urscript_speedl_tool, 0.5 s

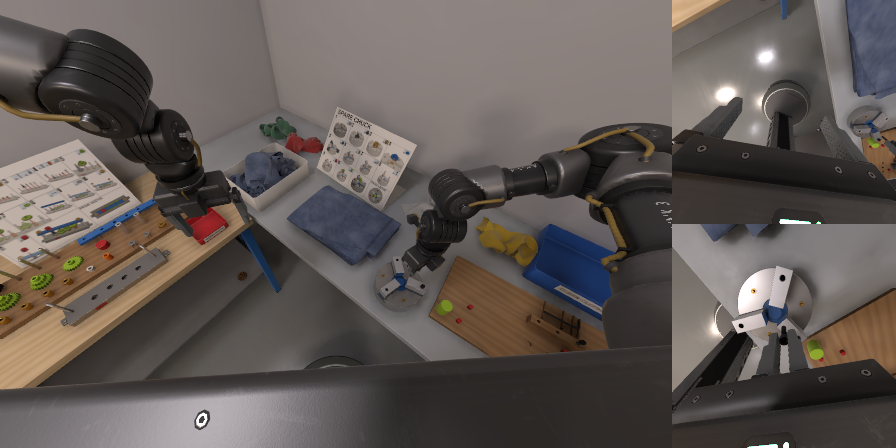R 228 594 283, 0 100 0, 85 0 53, 12. L -259 392 293, 0 100 0, 96 0 28, 110. Base. Camera 761, 0 80 60, 100 0 0

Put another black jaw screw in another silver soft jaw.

speedl(in_tool([0.020, -0.130, 0.019, 0.00, 0.01, -0.47]), a=5) # right
rq_move(254) # right
speedl(in_tool([0.000, 0.000, 0.000, 0.00, 0.00, 0.00]), a=5) # left
rq_move(0) # left
set_base([0.000, 0.000, 0.000])
